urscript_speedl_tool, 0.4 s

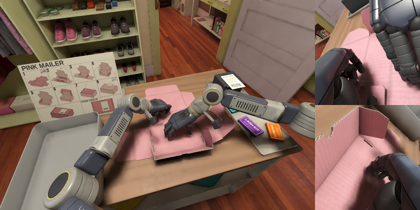R 71 568 344, -2 100 1, -98 -1 -22, 84, tips 16 -3 125, 21 96 125, 4 96 125, -12 97 122, -28 97 106. L -6 573 448, 11 99 9, -77 14 -63, 30, tips 17 -16 107, 16 -77 108, 6 -44 74, -10 -40 66, -21 -39 60. Base. Camera 584, -4 73 68, 100 5 0

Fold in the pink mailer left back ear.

speedl(in_tool([0.000, 0.000, 0.000, 0.00, 0.00, 0.00]), a=5) # right
rq_move(71) # right
set_thumb([-0.002, 0.000, 0.000]) # right
set_index([0.000, 0.000, 0.000]) # right
set_middle([0.000, 0.000, 0.000]) # right
set_ring([0.000, 0.000, 0.000]) # right
set_little([0.000, 0.000, 0.000]) # right
speedl(in_tool([-0.019, -0.001, -0.052, -0.03, -0.10, 0.34]), a=5) # left
rq_move(200) # left
set_thumb([0.002, -0.017, 0.000]) # left
set_index([0.003, 0.017, 0.000]) # left
set_middle([0.000, 0.000, 0.000]) # left
set_ring([0.000, 0.000, 0.000]) # left
set_little([0.000, 0.000, 0.000]) # left
set_base([0.000, 0.000, 0.000])
